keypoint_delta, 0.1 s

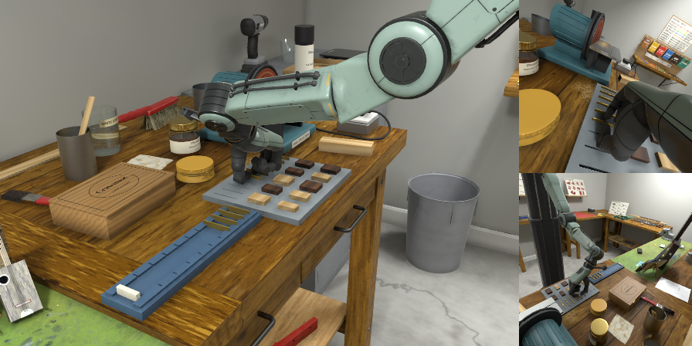R -27 449 976, -9 97 21, 64 -11 76, 2, tips 22 41 129, 24 72 131, 8 53 89, -13 49 79. Base. Camera 463, -1 41 91, 100 2 0

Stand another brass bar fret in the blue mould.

R501506500501500504495501497t500500500i500500500m500500500r500500499 B500500500
